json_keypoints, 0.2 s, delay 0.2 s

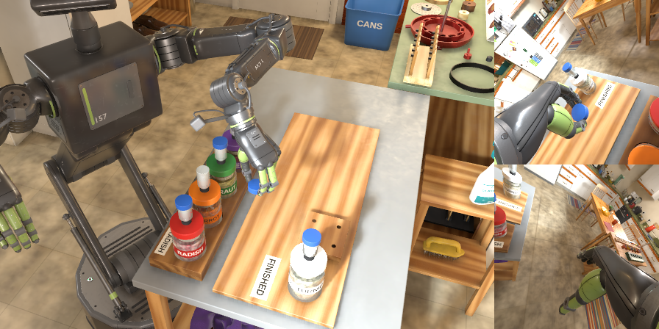R 359 -352 281, 0 0 -100, 100 0 0, 96, tips 15 -12 123, 21 106 124, 4 106 125, -13 107 122, -28 104 102. L 534 110 213, 2 0 -100, -100 1 -2, 32, tips 15 -24 124, 24 -71 125, 6 -71 125, -10 -43 56, -22 -42 51. Base. Camera 1112 -414 991, -56 48 -68, 65 76 0
{"right": {"points": [359.4, -352.0, 400.7, 301.1, -351.8, 280.8, 417.1, -351.8, 280.6], "thumb": [14.9, -12.0, 123.1], "index": [21.1, 105.6, 124.2], "middle": [3.9, 106.3, 125.3], "ring": [-12.5, 106.7, 121.6], "little": [-28.2, 104.4, 102.2]}, "left": {"points": [531.6, 109.5, 333.3, 507.4, 110.2, 212.9, 559.8, 109.8, 213.7], "thumb": [15.4, -23.9, 124.1], "index": [23.6, -71.4, 125.4], "middle": [6.2, -71.0, 125.0], "ring": [-10.1, -43.0, 55.7], "little": [-22.0, -42.0, 50.9]}, "base": [0.0, 0.0, 0.000]}

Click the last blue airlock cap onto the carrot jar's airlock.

{"right": {"points": [359.5, -351.9, 400.8, 301.4, -351.7, 280.9, 417.4, -351.7, 280.8]}, "left": {"points": [442.2, 67.8, 361.9, 423.6, 71.0, 242.0, 461.0, 65.9, 241.9], "thumb": [16.5, -37.8, 120.8], "index": [22.7, -64.1, 124.0], "middle": [6.1, -64.1, 123.0], "ring": [-10.1, -43.5, 55.4], "little": [-21.7, -42.2, 51.0]}, "base": [-0.1, -0.1, 0.000]}
